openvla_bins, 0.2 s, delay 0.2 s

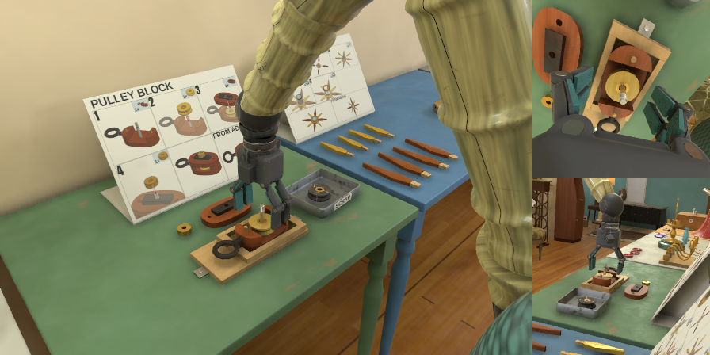R -10 72 873, 1 87 50, 75 32 -57, 92. Camera 569, -1 -87 -50

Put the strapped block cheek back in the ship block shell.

107 111 145 128 133 131 210
